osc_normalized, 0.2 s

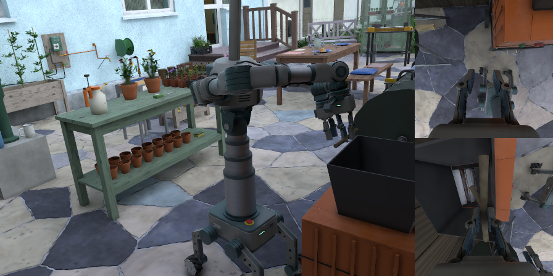R 605 -94 978, 24 3 -97, -97 -6 -24, 13. L 406 181 855, 29 2 -96, 4 -100 0, 39. Base. Camera 1107 -1195 1408, -70 63 -33, 69 72 -9

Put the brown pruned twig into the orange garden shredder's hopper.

[0.248, 0.113, -0.083, 0.013, -0.180, 0.051, 0.99, 0.038, -0.124, -0.153, 0.006, -0.091, 0.037, 0.83, 0.000, 0.000, 0.000]
